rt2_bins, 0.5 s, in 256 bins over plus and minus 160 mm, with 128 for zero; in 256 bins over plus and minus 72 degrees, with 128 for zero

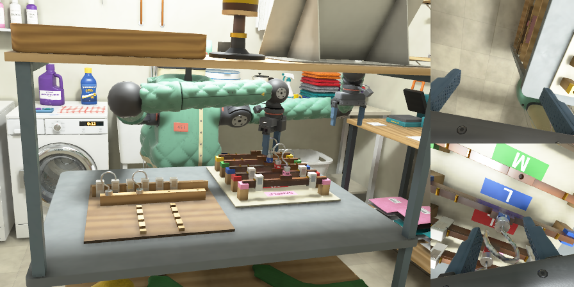R 613 203 132, 0 0 -100, -58 81 0, 57. L 516 565 208, 0 0 -100, 0 -100 0, 110. Base. Camera 1830 -345 500, -93 26 -26, 26 97 5

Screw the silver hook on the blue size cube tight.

0 129 128 128 128 128 161 122 128 128 128 128 128 128 0 128 128 128
